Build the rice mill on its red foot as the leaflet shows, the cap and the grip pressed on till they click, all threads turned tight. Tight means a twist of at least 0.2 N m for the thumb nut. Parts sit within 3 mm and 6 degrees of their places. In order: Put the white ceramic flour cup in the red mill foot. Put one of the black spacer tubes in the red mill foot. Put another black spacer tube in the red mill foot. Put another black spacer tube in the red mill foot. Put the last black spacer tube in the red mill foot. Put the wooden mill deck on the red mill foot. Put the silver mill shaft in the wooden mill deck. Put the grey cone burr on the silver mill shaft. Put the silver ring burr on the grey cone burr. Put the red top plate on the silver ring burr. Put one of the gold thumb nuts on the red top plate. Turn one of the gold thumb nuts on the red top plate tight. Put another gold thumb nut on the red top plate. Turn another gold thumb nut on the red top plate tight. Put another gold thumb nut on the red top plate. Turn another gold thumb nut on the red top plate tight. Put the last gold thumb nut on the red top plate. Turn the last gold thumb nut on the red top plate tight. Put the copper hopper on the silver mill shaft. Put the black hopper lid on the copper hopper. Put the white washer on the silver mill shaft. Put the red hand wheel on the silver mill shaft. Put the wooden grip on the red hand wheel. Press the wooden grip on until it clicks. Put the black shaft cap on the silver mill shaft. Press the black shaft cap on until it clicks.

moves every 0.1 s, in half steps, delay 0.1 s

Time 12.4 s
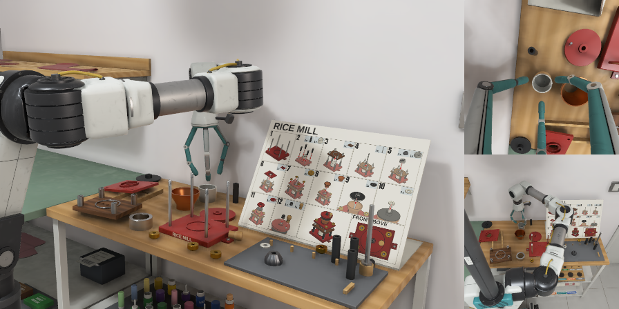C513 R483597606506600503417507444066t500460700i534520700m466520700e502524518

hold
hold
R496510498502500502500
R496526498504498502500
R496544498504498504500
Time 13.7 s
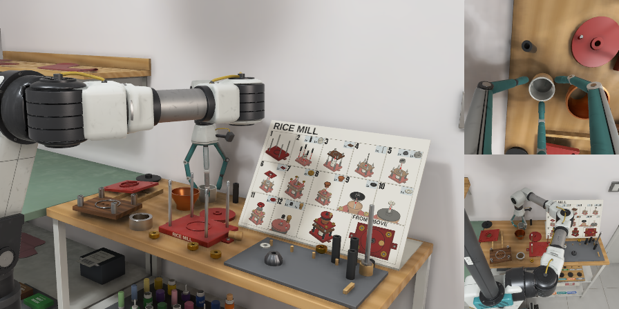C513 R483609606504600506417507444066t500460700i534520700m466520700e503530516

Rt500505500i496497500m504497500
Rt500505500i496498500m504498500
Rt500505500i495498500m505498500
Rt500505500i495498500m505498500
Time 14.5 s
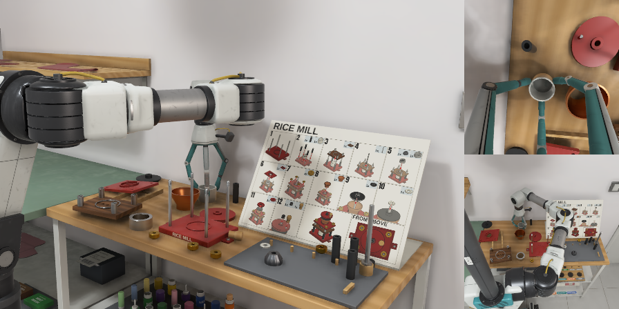C513 R483609606504600506417507444051t500468700i529516700m473515700e503530516

Ri480489494m517490495
hold
hold
R498474496i482488495
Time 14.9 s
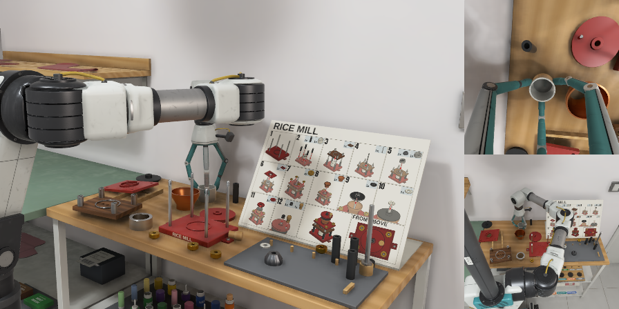C513 R483609606504600506417507444049t500470699i528517700m473515700e503530516

R498448492e504472494
R497414472
R496398450
R494396422500502500500
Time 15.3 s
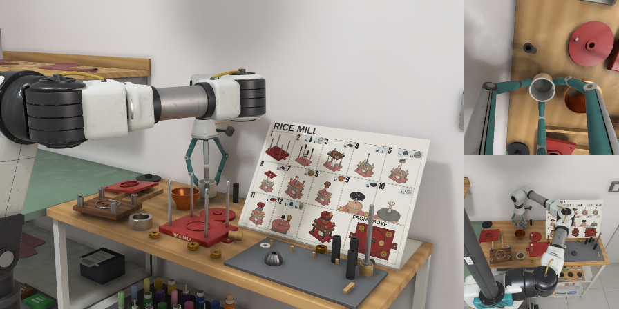C513 R483601604504600506417507444049t500470699i528517700m474515700e505524513

R493404402500504500500
R493414390
R492420384498504500500
R492424382498504500500
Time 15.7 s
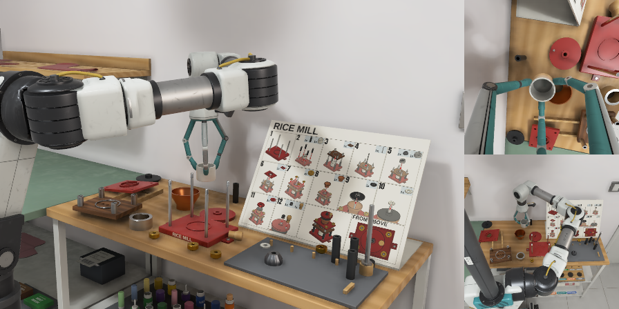C513 R482585589505600506417507445049t500470699i528517700m474515700e511518500

R492426380498506500500m518491495
R492428380
R492436376498506500500e521480397
R492456372498506500500
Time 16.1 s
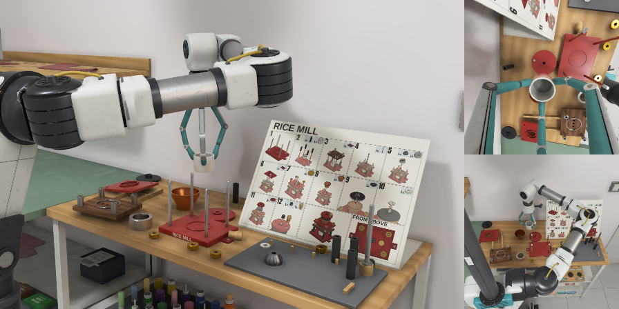C513 R481574570505600506415507448049t500470699i528517700m474516700e515514484

R491478368498506500500
R492506372498506500500
R490532384
R492570418
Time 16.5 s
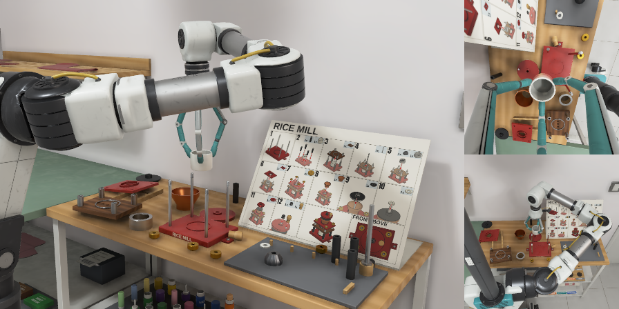C513 R481571549505600506413508451049t500470699i528517700m474516700e518516466

R494602456
R495624484e505546472
R496628496e503542484
R496608498
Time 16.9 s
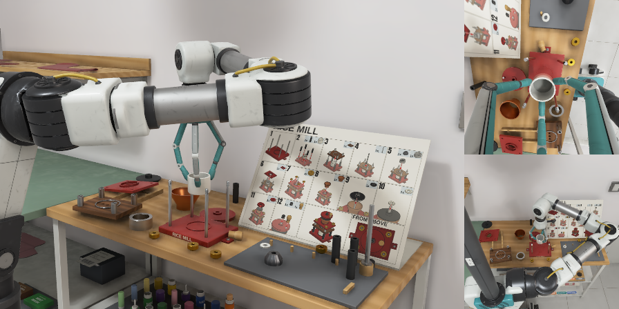C513 R480587541505600505413507451049t500470699i528517700m474516700e519523460

R496582498
R498548498
R498524498
hold
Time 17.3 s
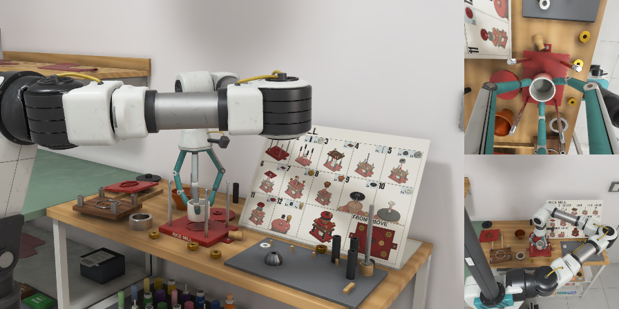C513 R480601541505600505413507451049t500470699i528517700m474516700e519526460

hold
hold
hold
R498500500500500502500
R498504500
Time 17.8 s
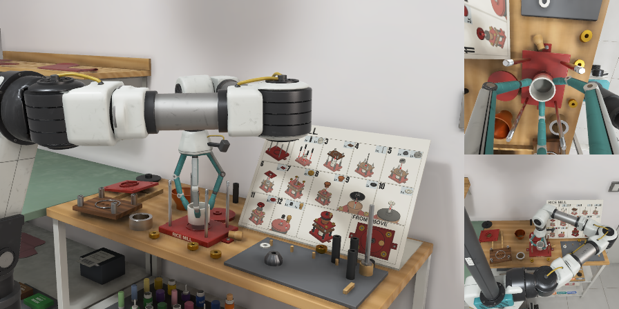C513 R480601541505600505413507451049t500470699i528517700m474516700e519527460

R498508500498500502500
R498510500498502502500
R498510500
R498510500
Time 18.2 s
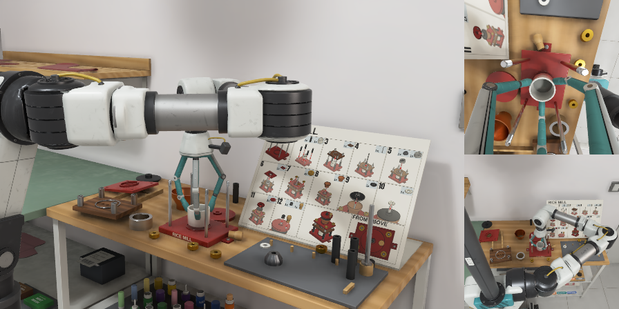C513 R481603541503600504413505452049t500470699i528517700m474516700e519527460

R498508500500500500500
R498508500
hold
hold
